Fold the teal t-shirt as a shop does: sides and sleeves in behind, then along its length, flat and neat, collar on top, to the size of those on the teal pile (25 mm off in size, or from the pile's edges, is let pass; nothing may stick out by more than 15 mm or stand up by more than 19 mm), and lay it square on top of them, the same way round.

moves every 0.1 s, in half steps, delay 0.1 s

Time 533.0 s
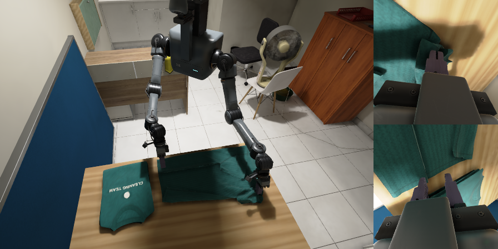C548 R465741383509587451516450415035e446690497 L603756348506594466517465408002e577707453

hold
hold
L500498500
hold
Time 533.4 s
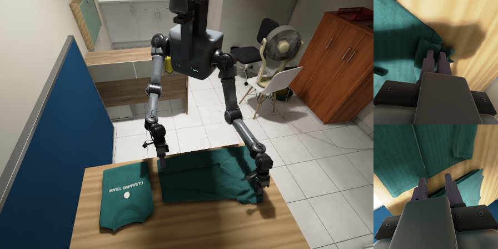C548 R465741383509587451516450415035e446690497 L603757348506594466517466408016e576707454

hold
L500500500502500500506
L500496500
L500492500502500500500
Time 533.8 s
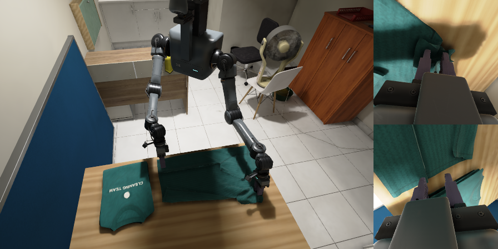C548 R465741383509587451516450415035e446690497 L603756348506594467517467407022e576707454

L500492500504500501500
L500490498504500501505
L499484496504500501500
L497482496506500501504
